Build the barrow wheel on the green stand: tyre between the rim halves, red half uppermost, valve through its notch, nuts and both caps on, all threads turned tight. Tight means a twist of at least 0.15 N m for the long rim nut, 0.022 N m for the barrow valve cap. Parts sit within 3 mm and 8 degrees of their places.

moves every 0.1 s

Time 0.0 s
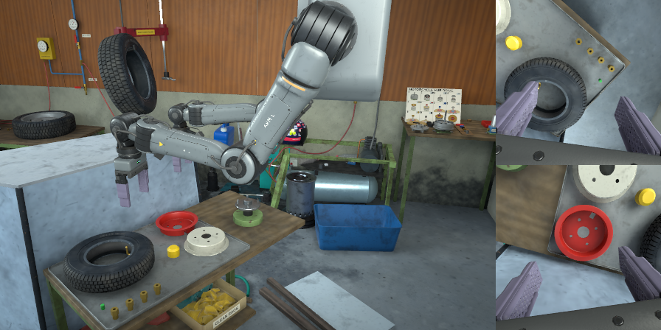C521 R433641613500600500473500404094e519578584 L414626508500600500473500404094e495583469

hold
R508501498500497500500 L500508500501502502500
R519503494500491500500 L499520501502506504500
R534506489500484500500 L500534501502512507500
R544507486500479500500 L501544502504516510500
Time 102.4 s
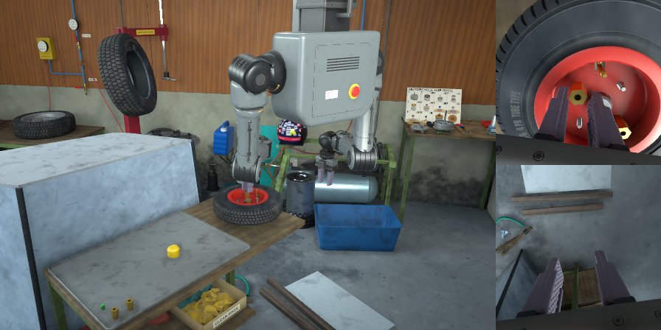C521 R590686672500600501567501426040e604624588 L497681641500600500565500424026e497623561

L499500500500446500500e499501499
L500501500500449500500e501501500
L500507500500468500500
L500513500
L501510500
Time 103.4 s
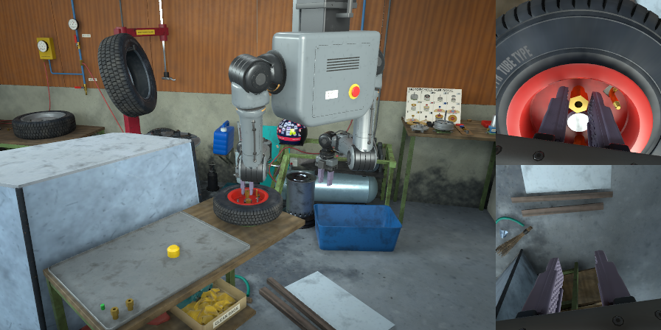C521 R590687672500600501567501426040e604624588 L497685641500600500599500484026e502623561

hold
hold
hold
L500500499500504500500
L500500499500523500500
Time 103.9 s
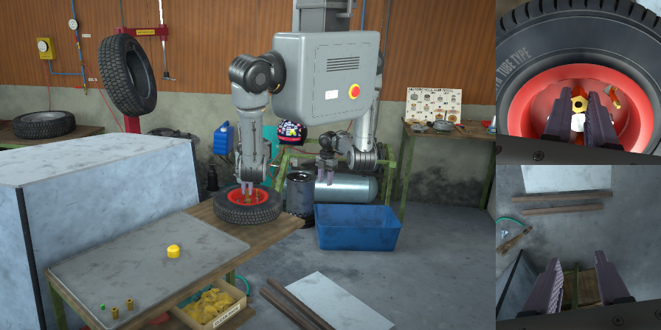C521 R590686672500600501567501426040e604624588 L497685641500600500597500477019e502623561

L500500500500544500500
L500500499500553501500
L500500499500555501500
L500500499500555500500
L500500499500555500500
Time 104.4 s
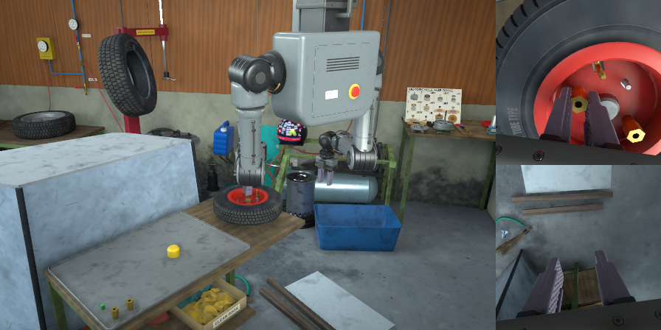C521 R590687672500600501567501426040e604624588 L497685641500600500533500406019e500624555

L500500499500555501500
L500500499500556501500
L500500499500556501500
L500500499500555500500
L500500499500555500500
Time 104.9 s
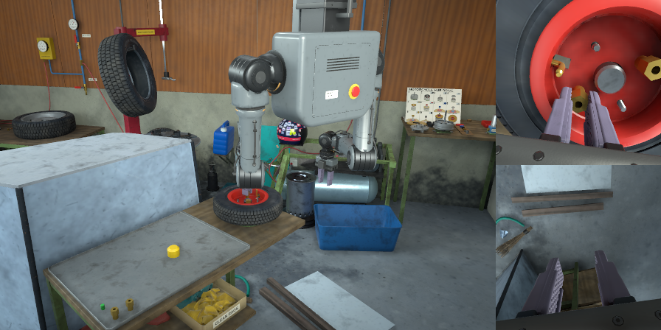C521 R590686672500600501567501426040e604624588 L497685642500600500434500424019e500625551

L500500499500555501500
L500500498500555501500
L500500498500555500500
L500499498500555500500
L500499498500555500500
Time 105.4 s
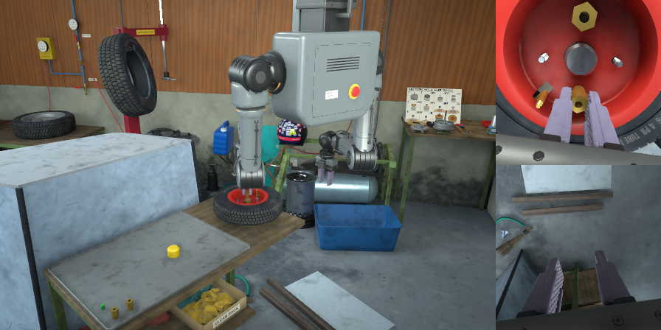C521 R590686672500600501567501426040e604624588 L497685642500600500402500519019e499625551

L500499498500555501500
L500499498500556501500
L499499498500556500500
L499499498500555501500
L499499498500555501500e495497514
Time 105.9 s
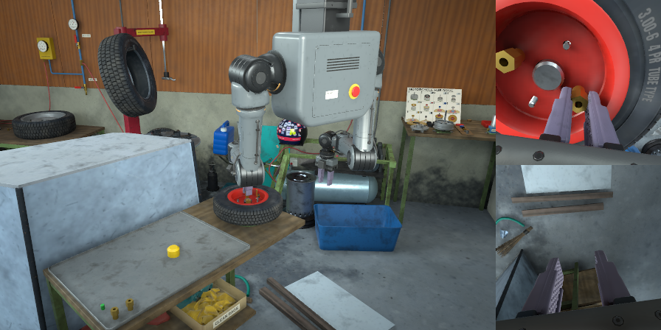C521 R590686672500600501567501426040e604624588 L497685642500600500467500594019e499624555

L499499499500555501500
L499499499500555501500
L499499499500555501500e495497510
L499499499500556501500e497499504
L499499499500555501500e498499502
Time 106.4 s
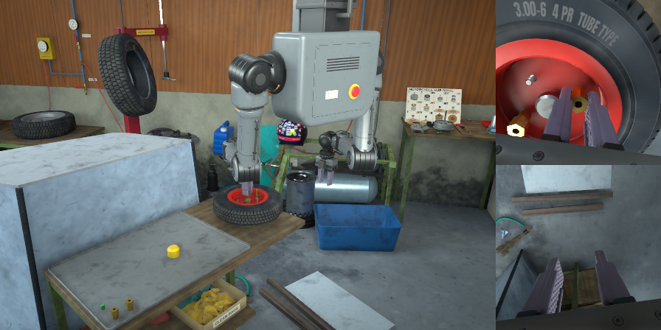C521 R590686672500600501567501426040e604624588 L497685641500600500566500575019e496623561

L499499499500555501500e499500501
L499499499500555500500e500500500
L499499499500555500500e501500499
L500499499500551500500e501501499
L500499499500532500500
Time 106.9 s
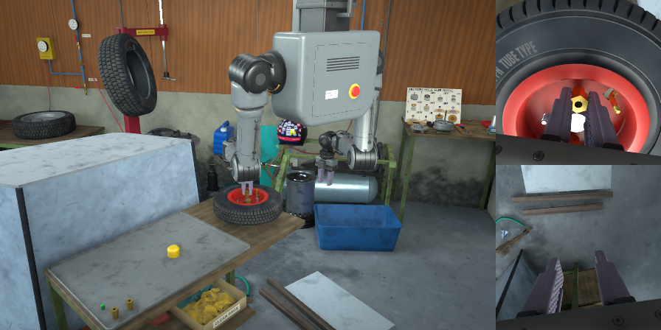C521 R590687672500600501567501426040e604624588 L497685641500600500600500494019e496622561

hold
hold
L500499499500500500510
L500499499500500500507
hold
hold
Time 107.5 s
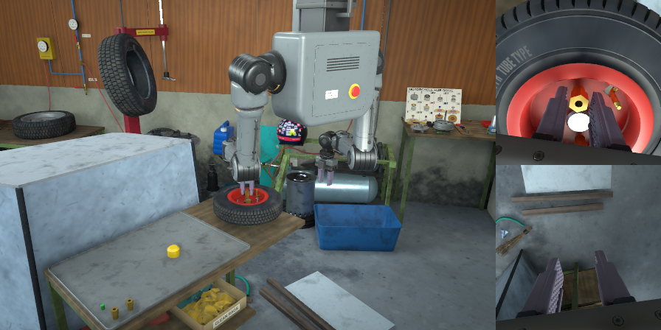C521 R590687672500600501567501426040e604624588 L497685641500600500599500483029e496622562

L500498500
L500493501
L500489501500496500500e517502496
L501492500500477500500e513503489
L500497499500456500500e505504486
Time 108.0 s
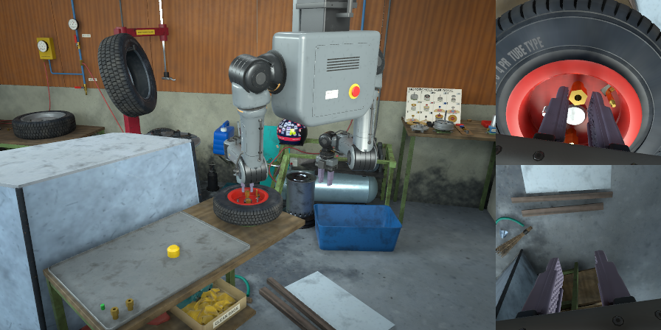C521 R590687672500600501567501426040e604624588 L497681641500600500600500508026e501623560

L499499500500447501500
L500500500500446501500
L500500500500446500500
L500500500501445500500
L500500500501446500500
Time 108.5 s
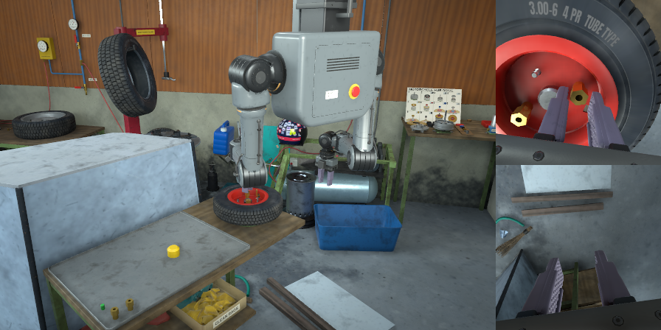C521 R590687672500600501567501426040e604624588 L497681641500600500542500591026e501624554

L500500500500446500500
L500500500500446500500
L500500500500446500500
L500500500500446500500
L500500500500446500500
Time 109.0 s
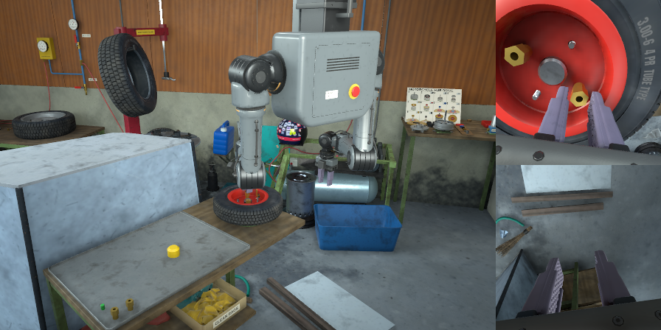C521 R590687672500600501567501426040e604624588 L497681641500600500443500582026e500625551

L500500500500446500500
L500500500500445500500
L500500501500446500500
L500500500500446500500
L500500500500446500500
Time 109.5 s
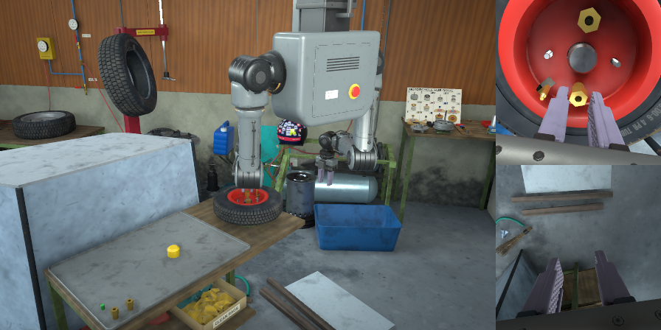C521 R590687672500600501567501426040e604624588 L497681641500600500400500492026e498625551

L500500500499446500500
L500500500500446500500
L500500500500445500500
L500500499500445500500
L500499501500446500500
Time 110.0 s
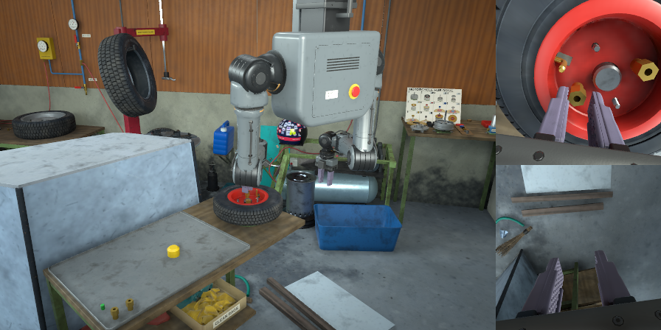C521 R590687672500600501567501426040e604624588 L497681641500600500458500409026e497624555

L500500501500446500500
L500500500500446500500
L500500500500446500500
L500500500500446500500e500498509
L500500500500446500500e500499504
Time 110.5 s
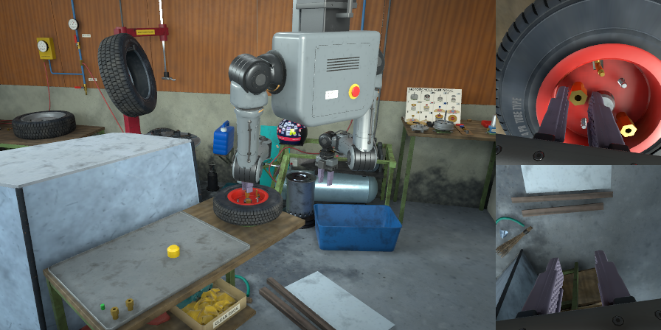C521 R590686672500600501567501426040e604624588 L497681641500600500557500418026e497623561

L500500499500446500500e500500501
L500500500500445500500e500500500
L500501501500449500500e501500501
L499507500500469500500
L500512500500490500500
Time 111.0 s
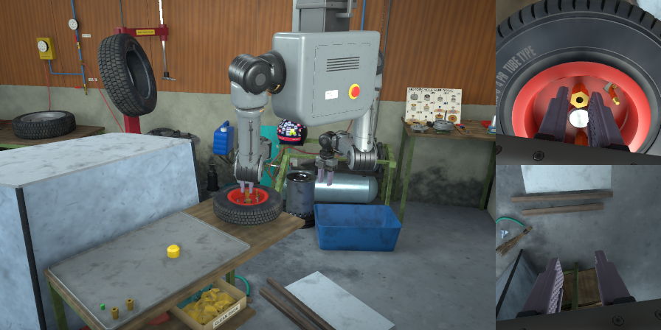C521 R590687672500600501567501426040e604624588 L497683641500600500599500484026e499623561

L501510499
L500503500500500500500
L499500500
L500500500500500500484
hold
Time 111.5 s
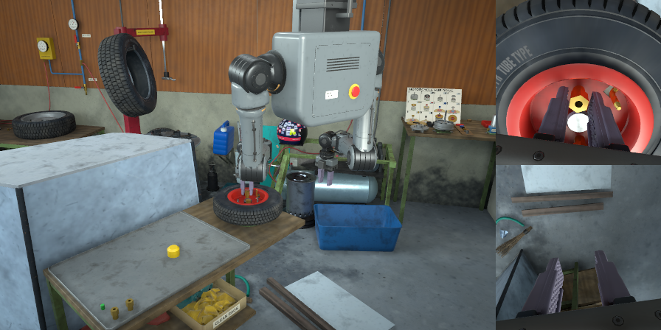C521 R590687672500600501567501426040e604624588 L497685641500600500599500484026e502623561

hold
hold
hold
hold
L500500500500504500500
L500500500500523500500
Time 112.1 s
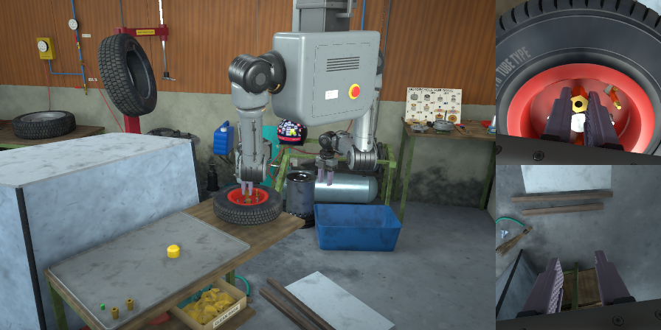C521 R590687672500600501567501426040e604624588 L497685641500600500597500477019e502623561

L500500500500544500500
L500500500500553500500
L500500500500555500500
L501500500500555500500
L501500500500555500500
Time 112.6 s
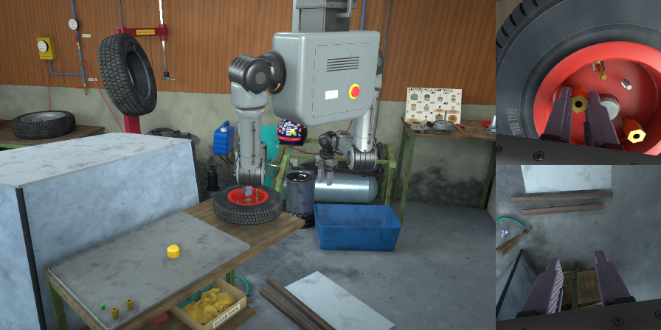C521 R590687672500600501567501426040e604624588 L497685641500600500533500406019e500624555

L501500499500555500500
L501500499500555500500
L501500499500555500500
L501500499500555500500
L501499499500555500500
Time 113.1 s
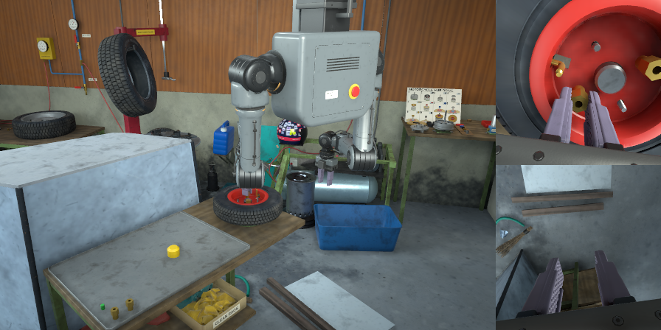C521 R590686672500600501567501426040e604624588 L497685642500600500435500424019e499625552

L501499498500556500500
L501499498500555500500
L500499498500555500500
L500499498500555500500
L500499498500555500500
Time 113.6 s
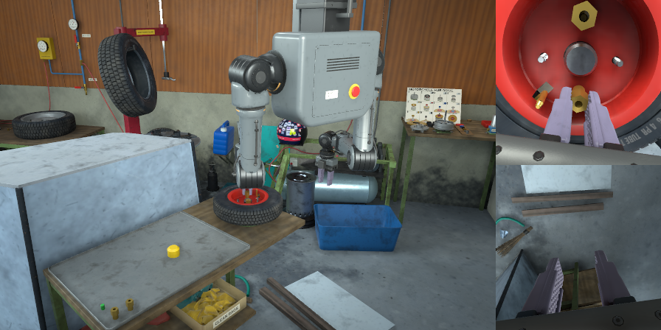C521 R590686672500600501567501426040e604624588 L497685642500600500402500519019e499625552

L500499498500555500500
L499499498500555500500
L499499498500555500500
L499499498500555500500
L499499498500555501500
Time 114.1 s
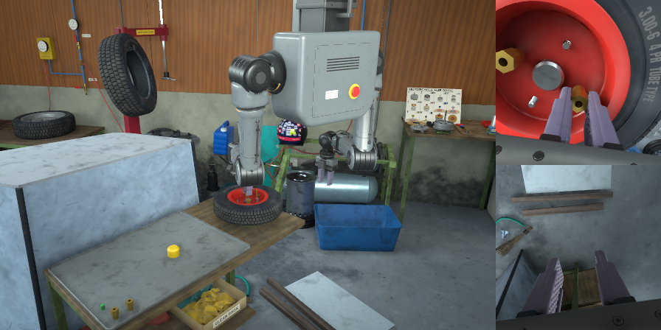C521 R590686672500600501567501426040e604624588 L497685642500600500468500595019e499624555

L499499498500555501500
L499499499500555500500
L499499499500555500500
L499499499500555500500
L499499499501555500500e496498505
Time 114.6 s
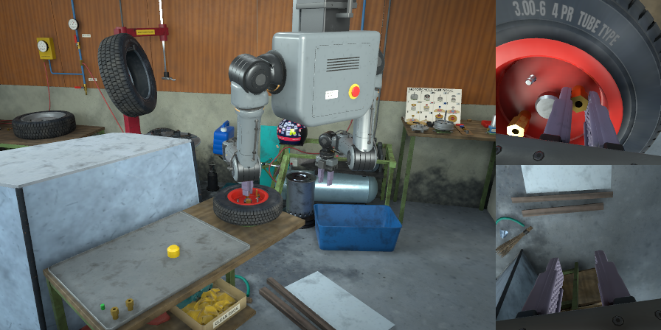C521 R590686672500600501567501426040e604624588 L497685641500600499566500575019e496622562

L499499499501555500500e499500499
L499499500500555500500e500500499
L499499500500555500500e501500499
L499499500500551500500e501501499
L500499500500531500500
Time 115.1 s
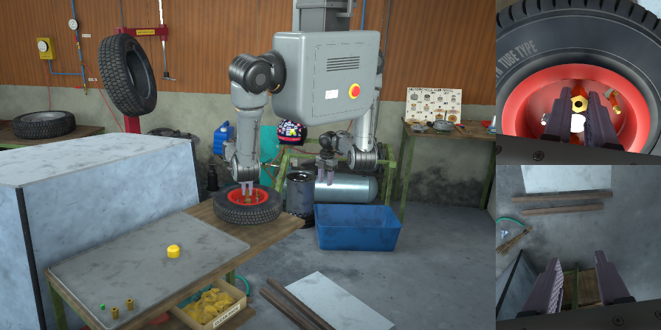C521 R590687672500600501567501426040e604624588 L497685641500600500599500489020e495622561

L500499500500512500500
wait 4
L500498501
hold
hold
L500498501501507500500
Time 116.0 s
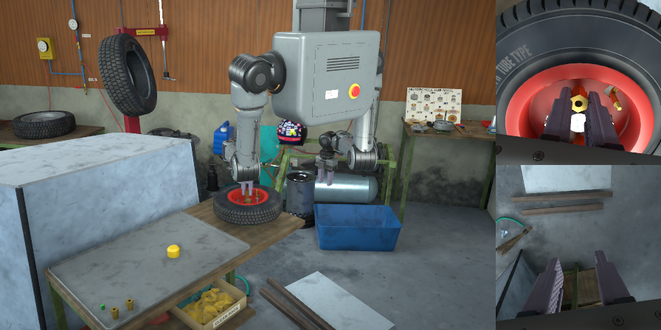C521 R590687672500600501567501426040e604624588 L497685641500600500599500483020e495622562

L500498501501513500500e501500501
L500498501500510500500
hold
L500498501500502500500
hold
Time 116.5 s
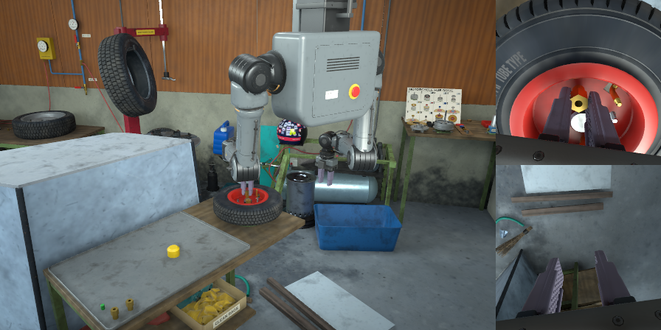C521 R590687672500600501567501426040e604624588 L497685641500600500596500473021e495622562

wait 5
L500497501500501500510
L500497501500501500507
hold
hold
hold
hold
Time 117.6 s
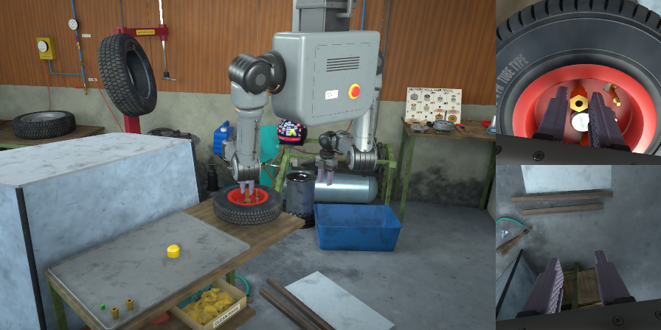C521 R590686672500600501567501426040e604624588 L497684642500600500596500472028e496622562

L500494499500500500500
L500480500e529501497
L493477494500491500500e533502489
L479485482499476500500e521503481
L467494474499465500512e510504477
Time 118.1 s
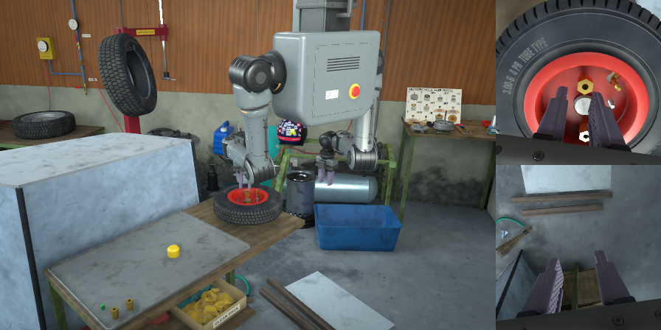C521 R590686672500600501567501426040e604624588 L495677640500600500598500482028e507623558

L464499472500461500500e504505476
L465502471500460501500e501504476
L465502469500460501500
L465502468500460500500
L465502467500459500500
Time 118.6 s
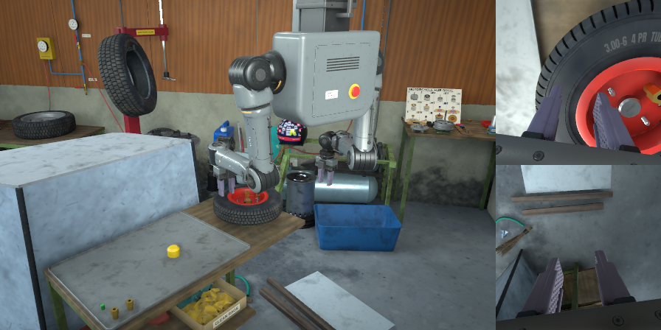C521 R590687672500600501567501426040e604624588 L473677622500600500579500561040e509625546

L466502466500459500500
L466502465500460501500
L466503463499460501500
L467504461499461500500
L468505460500461500500
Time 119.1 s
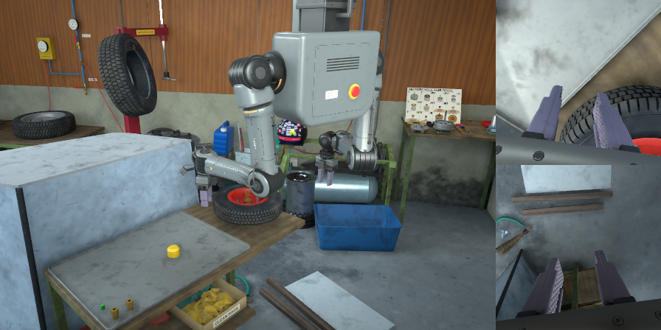C521 R590687672500600501567501426040e604624588 L454678602500600500513500599040e512625537

L469506459500460501500
L470507457500460501500
L471507455500461500500
L473507455500462500500
L474507455499463500500
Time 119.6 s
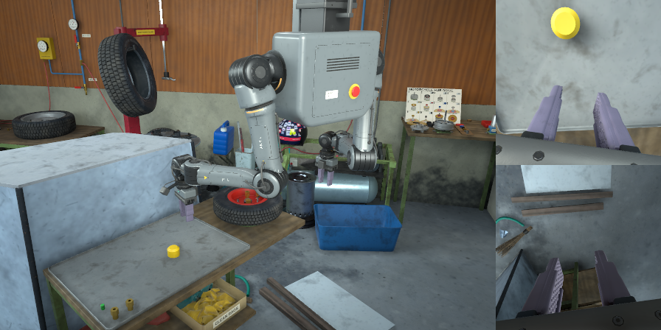C521 R590687672500600501567501426040e604624588 L437682578500600501440500580040e516624535

L475507453499464500500
L477507452499465501500
L479507452500466501500
L480507451500467500500
L482506451499468500500
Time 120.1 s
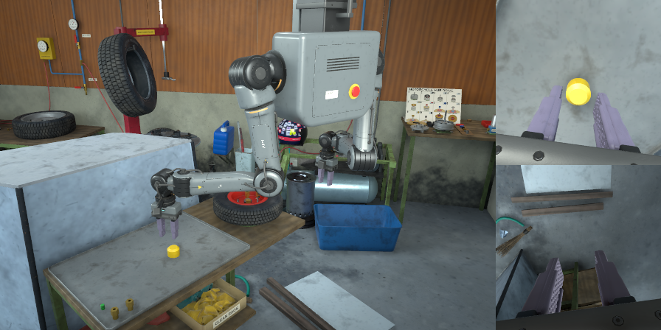C521 R590687672500600501567501426040e604624588 L424686551500600501403500525040e514624539

L482506450499469500500
L484507448500471500500
L486507448500472500500
L488507449499473500500
L489507448499475501500
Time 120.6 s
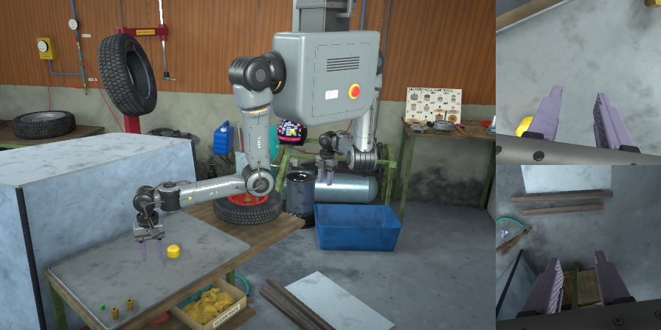C521 R590687672500600501567501426040e604624588 L416690523500600501405501469040e504625541

L491507447499477500500
L493506448499478500500
L494506448499481500500
L496507448500483500500
L496506454500487500500
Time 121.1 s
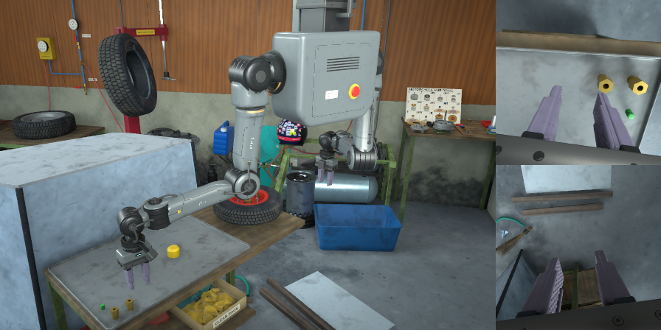C521 R590687672500600501567501426040e604624588 L412694494500600501425501434040e491625535

L497504465499492500500
L499502480499496500500
L501501492
hold
hold
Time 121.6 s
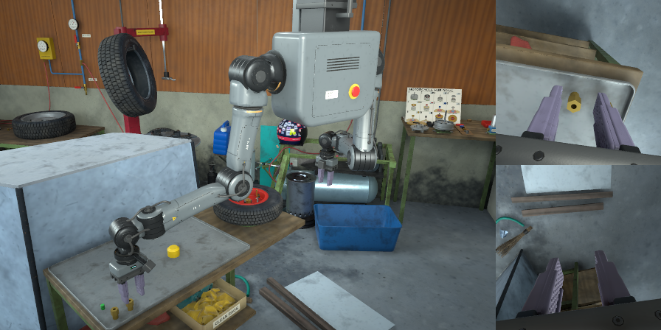C521 R590687672500600501567501426040e604624588 L411695483500600500430500428040e486624531

hold
hold
hold
L500502499
hold
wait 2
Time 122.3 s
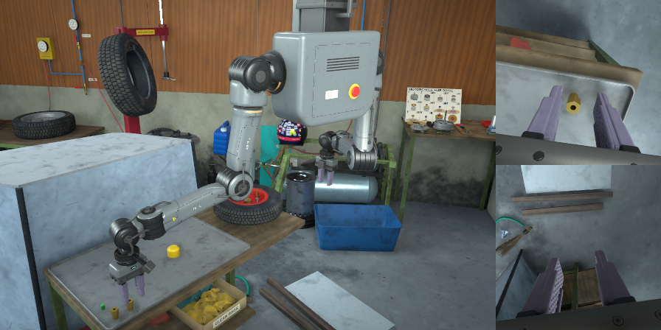C521 R590687672500600501567501426040e604624588 L411695483500600500430500428040e486624531

L493506508500499500500
L487512514
L487514515500499500500
L490515510
L495515505
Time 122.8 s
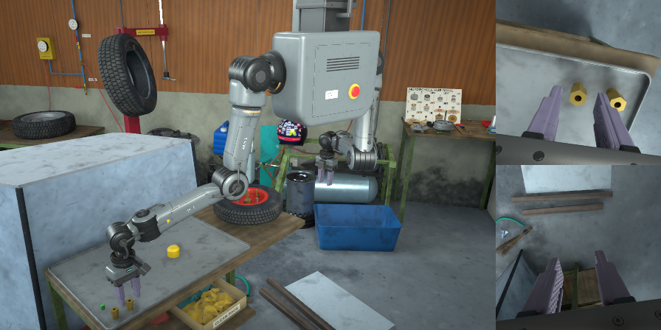C521 R590687672500600501567501426040e604624588 L406702489500600500431500427040e483623531

L499514501e494499503
L500509500
hold
hold
L500499500500500500460
L501500500
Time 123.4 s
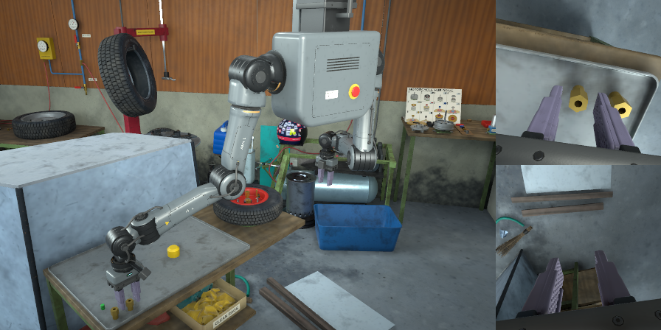C521 R590687672500600501567501426040e604624588 L406705489500600500431500427040e481623531

hold
hold
hold
hold
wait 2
L499486500
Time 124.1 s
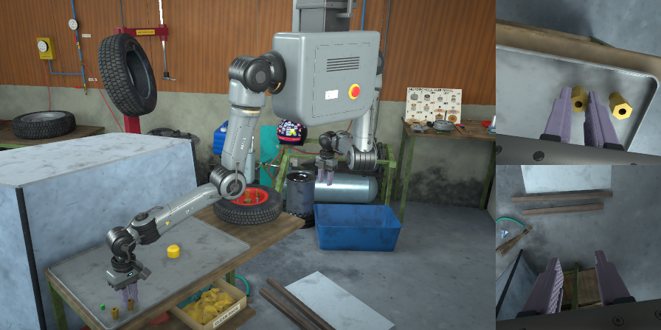C521 R590687672500600501567501426040e604624588 L406705489500600500431500427019e481623531

L500473503500499500500
L503473518500493500500
L507479535500487500500
L509485547500483500500
L510489550501481500500
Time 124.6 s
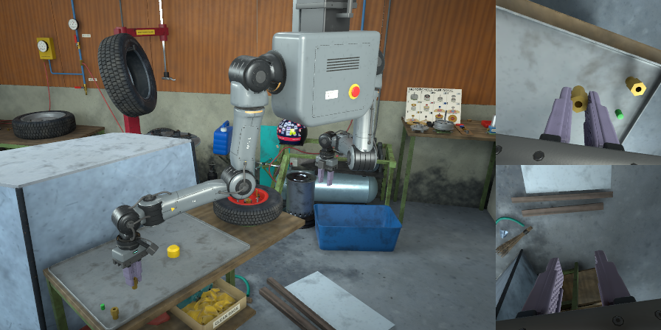C521 R590686672500600501567501426040e604624588 L408693502500600499445499417019e491625537

L512491550501480500500
L513491550500480499500
L515492550500481499500
L516491549501481500500
L518491549501481500500
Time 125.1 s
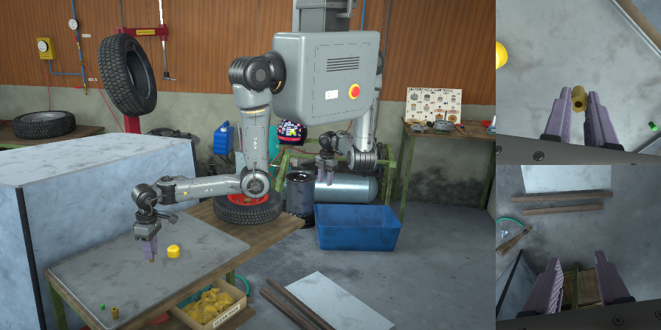C521 R590687672500600501567501426040e604624588 L416688530500600500480500402019e504625539

L518491548500480500500
L519491547500480500500
L521491546501481500500
L523491546501481500500
L524491546501480499500
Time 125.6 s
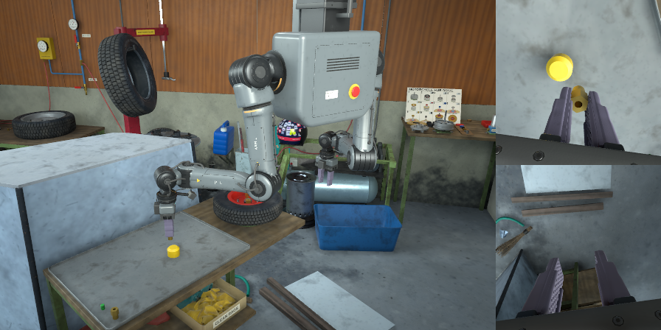C521 R590687672500600501567501426040e604624588 L428683556499600500517500401019e509624529

L525491544501481499500
L527490544500481500500
L529490543500480500500
L530491542501480499500
L531491541501481499500e467497493
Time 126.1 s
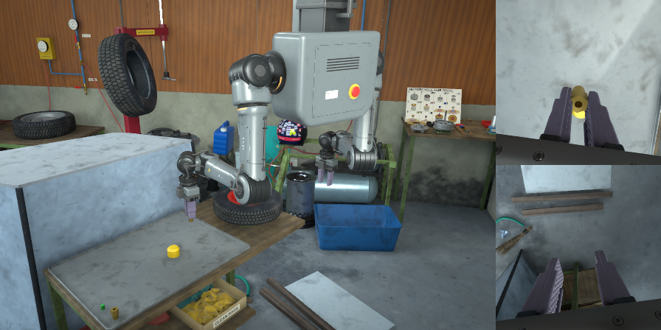C521 R590687672500600501567501426040e604624588 L444678580500600500552500415019e499623518

L533490540500481500500e463497498
L533490538500481500500e466497505
L534491538500480500500e471499512
L536493537500480500500e482501516
L537495536501480500500e487502521
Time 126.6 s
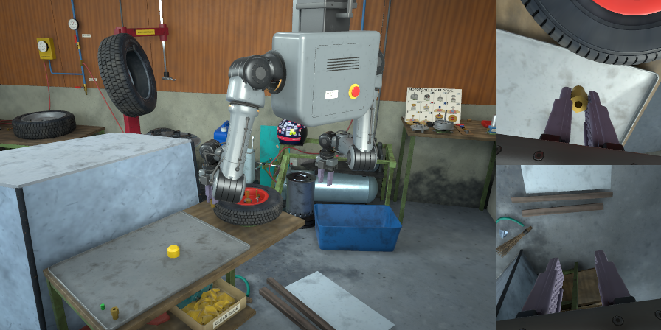C521 R590687672500600501567501426040e604624588 L464673601499600499580500440019e482622521

L538497535501480499500e488502527
L539498534501480499500
L541499533500480500500
L542500531500480500500
L543499530500480500500
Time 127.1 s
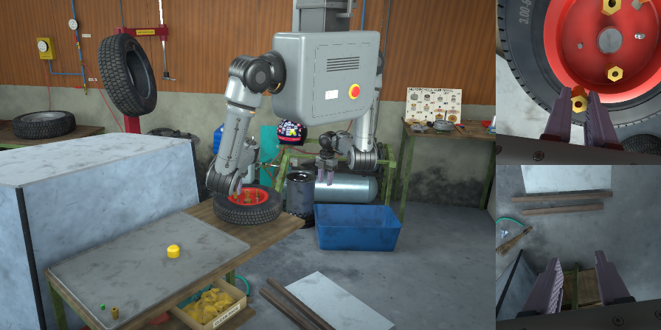C521 R590687672500600501567501426040e604624588 L487673618500600500597500475019e478623538

L544499528500481500500
L541500525501482500500e516501528
L536501521501484499500e520502522
L524506513500489499500e518502513
L511510506500495500500
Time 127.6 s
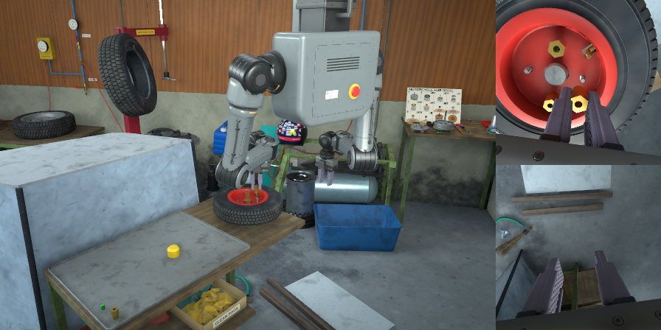C521 R590687672500600501567501426040e604624588 L507674630500600500600500505019e485623553

L503507502500498500500
L501502500
L500500500
hold
L500501500
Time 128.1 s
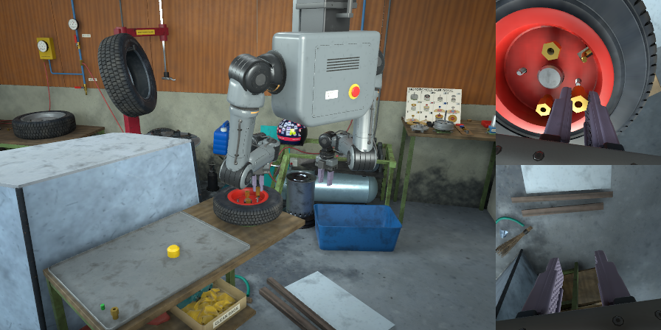C521 R590687672500600501567501426040e604624588 L508676631500600500600500507019e488624553

L500507500
L499512500
L500513501
L500512501
L500511501
